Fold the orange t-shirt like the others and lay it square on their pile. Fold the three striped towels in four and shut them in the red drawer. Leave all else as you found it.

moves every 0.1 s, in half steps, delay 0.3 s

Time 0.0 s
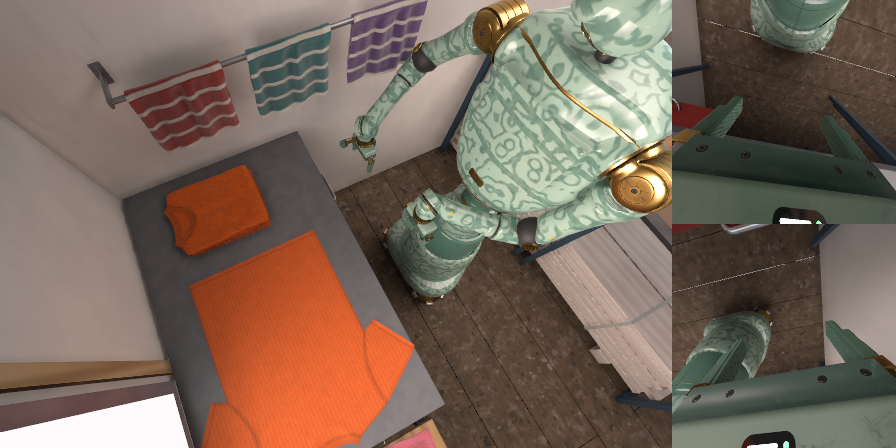C568 R528802446500600501454499589110e575706483 L569780359499600500545500411110e638722334

hold
B503503500
B509510500
B517518500
R499498494 B522524500
B524526500
B521523500
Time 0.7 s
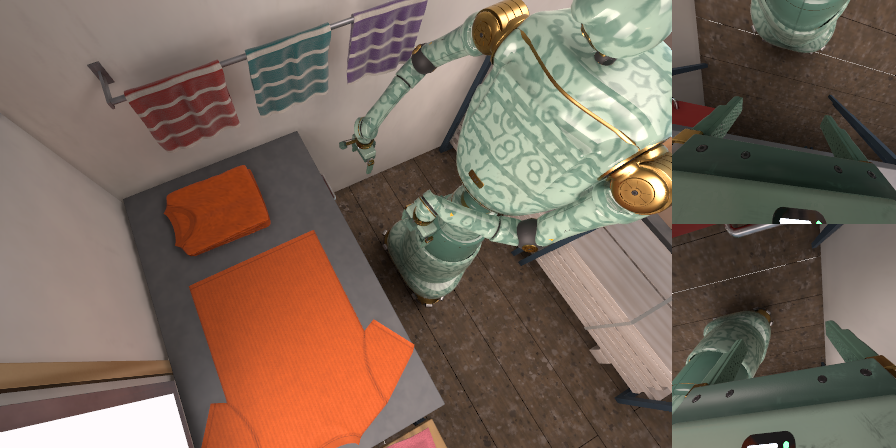C568 R527802442500600500454500589110e573706478 L568779354499600500545500411110e637722329

B514515500
hold
hold
hold
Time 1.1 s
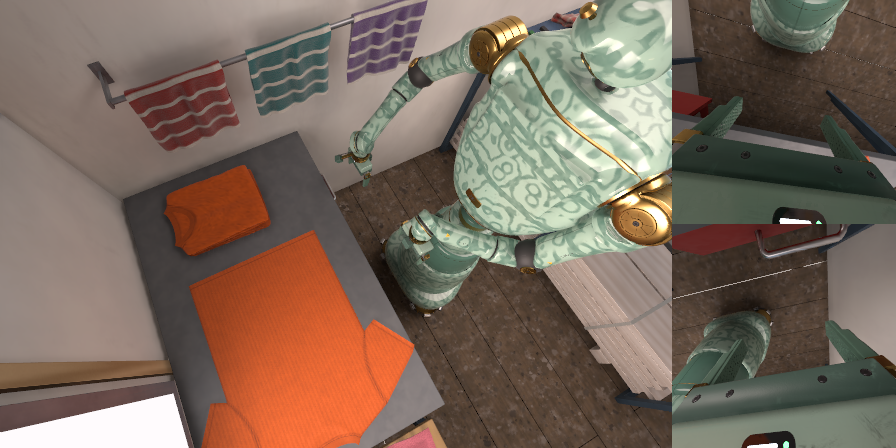C568 R523802428500600501454499589110e570706466 L564780340499600500545501411110e633722317

hold
hold
R500498498
Re499504506 L500498502e500508502
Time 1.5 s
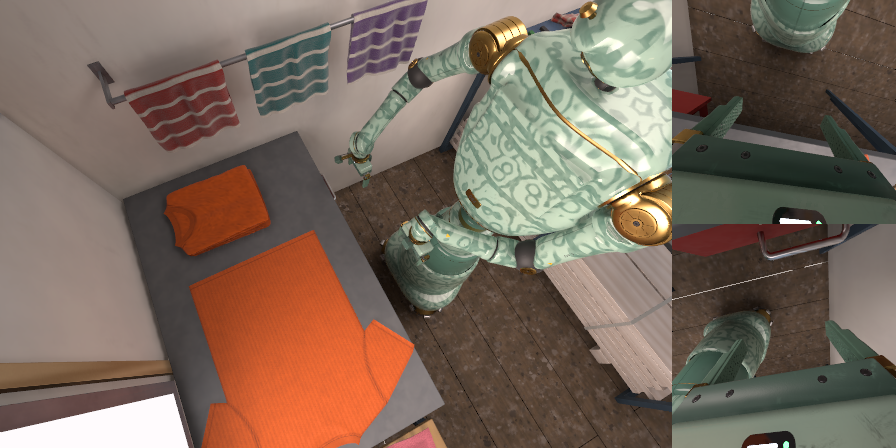C568 R523802429500600500454499589110e570706466 L564780341499600500545500411110e633722317

Re499508510 Le503516506
Re500512514 Le503522508
R500500500e498510512 L500500498e503520506
Re499506506 Le501512504
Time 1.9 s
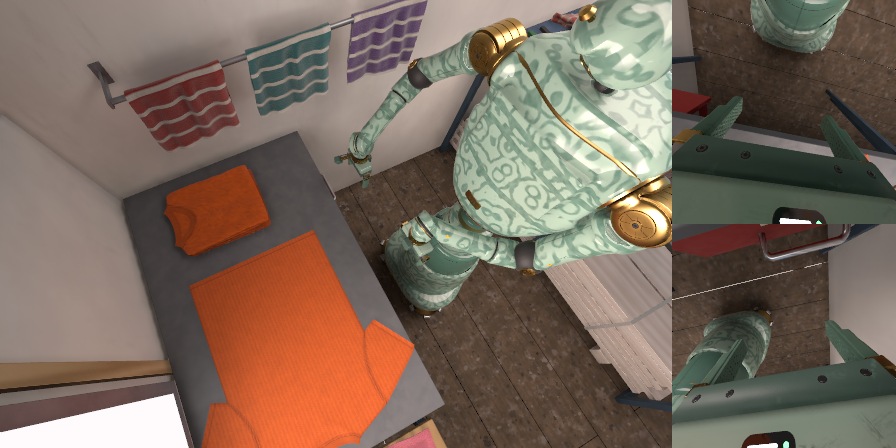C568 R523802429500600501454499589110e570707467 L564780341499600500545500411110e633723317

hold
hold
hold
hold
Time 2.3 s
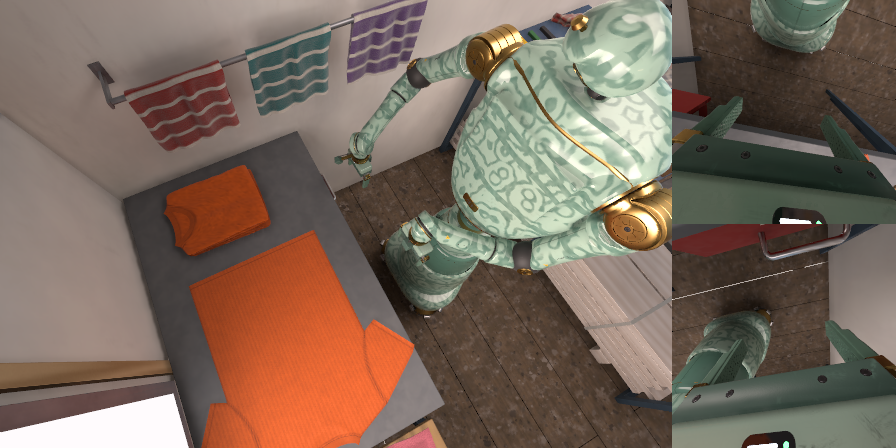C568 R523802429500600501454499589110e570708468 L564780341499600500545500411110e634726318

E504498
E524490
R500498500 E555476
E587463
E608454
E608454
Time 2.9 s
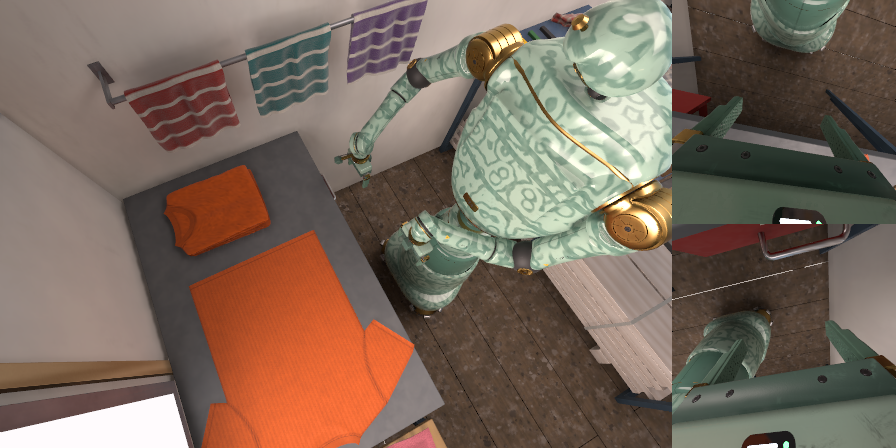C568 R523802429500600501454499589110e570708468 L564780341499600500545500411110e634726318

E589462
E555477
hold
hold
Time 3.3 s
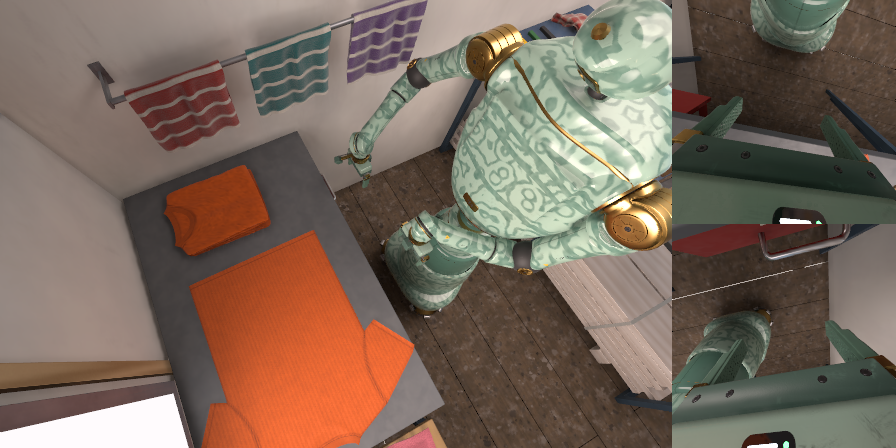C568 R523802429500600501454499589110e570708468 L564780341499600500545500411110e634726318

hold
hold
hold
hold
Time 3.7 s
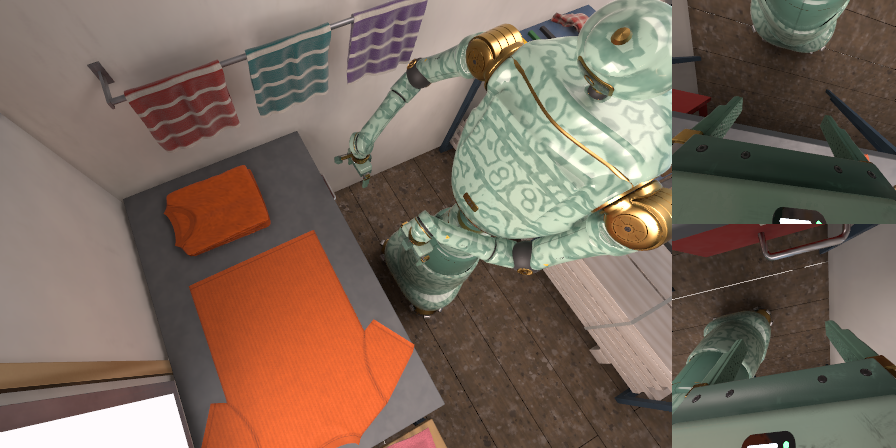C568 R523802429500600501454499589110e570708468 L564780341499600500545500411110e634726318

R486480479500486500495 L496486478500514500495
R471460460500474500490 L492474455500526500490
R465452450500468500500 L491470444500532500500
R465454450500468500495 L491470444500532500495
R465454450500468500500 L490468445500532500500
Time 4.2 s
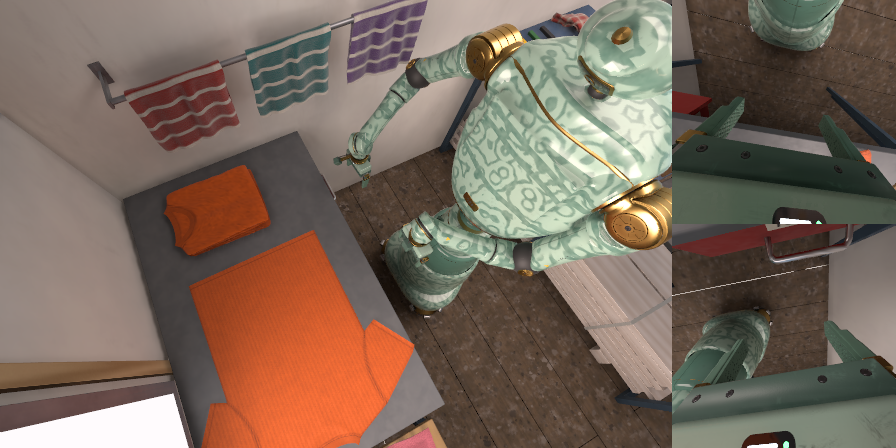C568 R520798424500600500446499584100e567708467 L563777337499600500537500407100e633726315

R467452451500468500495 L489468447500532500495
R467452451500468500500 L490470445500532500500
R465452450500468500495 L491470444501532498495
R467454451500468500500 L492470446501532498500
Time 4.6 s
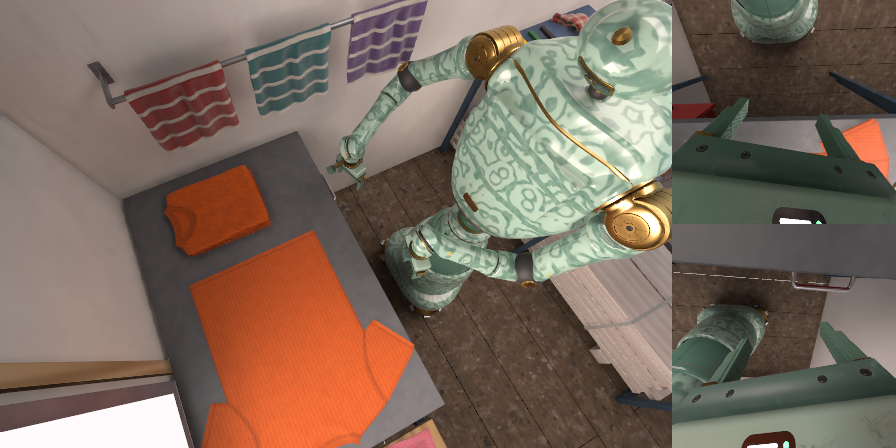C568 R513788414500600501427499569090e560707462 L561770325499600500513501401090e632725307

R465454450500468500495 L490470445498532499495e487488455
R466454453500468500500 L491470448498532499500
R467454451500468500495 L490468445500532500495
R466454453500468500500 L490470445500530500500
